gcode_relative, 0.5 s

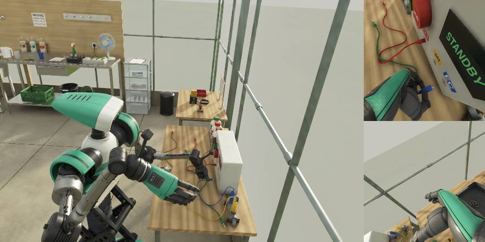R 522 -287 583, 27 78 -57, 89 -43 -17, 96, tips 15 -12 123, 21 106 124, 4 106 125, -13 107 122, -28 104 102. L 536 354 61, 56 -32 -76, 20 -84 50, 1, tips 18 -36 105, 18 -58 107, 7 -45 62, -10 -43 56, -22 -42 51. Base. Camera 679 -891 1111, -24 86 -45, 96 29 5

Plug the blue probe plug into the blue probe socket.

T2 G91 G1 X3.7 Y1.7 Z0.6 A-0.1 B0.3 C0.4 S0.0
T2 M100 (thumb) -2.8 12.7 10.8
T2 M100 (index) -3.4 -11.1 11.5
T2 M100 (middle) 0.0 -0.3 0.3
T2 M100 (ring) 0.3 0.0 0.1
T2 M100 (little) -0.4 -1.0 -1.5
